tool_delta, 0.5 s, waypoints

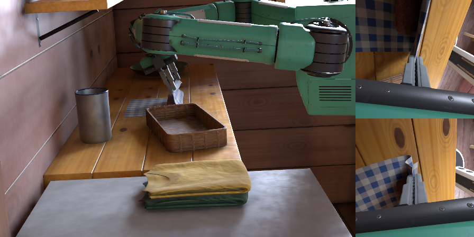R -28 381 2082, 38 93 -2, 93 -38 -2, 2. L -40 373 1871, 37 93 -1, 93 -37 -2, 2. Base. Camera 1261, -1 25 97, 100 6 0

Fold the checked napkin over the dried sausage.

R500452530480500500503 L500449535479500500503 B500500500
